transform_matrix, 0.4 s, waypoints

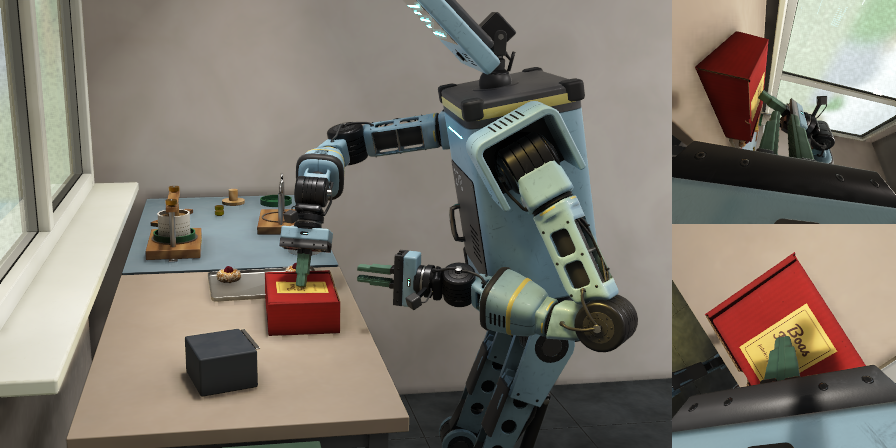R 459 40 87, 12 41 -90, 96 -27 1, 0. L 324 119 132, 93 -36 1, -1 0 100, 13. Base. Camera 453 1843 703, -4 -97 -26, -100 4 0
right matrix: 0.246 0.962 0.122 0.459 0.871 -0.275 0.408 0.040 0.426 0.006 -0.905 0.087; gripper: 0.000
left matrix: 0.364 -0.010 0.931 0.324 0.931 0.002 -0.364 0.119 0.002 1.000 0.010 0.132; gripper: 0.013
base: 0.000 0.000 0.000

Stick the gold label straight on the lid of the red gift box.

right matrix: 0.246 0.962 0.119 0.435 0.871 -0.273 0.407 0.039 0.424 0.003 -0.906 0.095
left matrix: 0.364 -0.009 0.931 0.324 0.931 0.002 -0.364 0.118 0.002 1.000 0.009 0.131
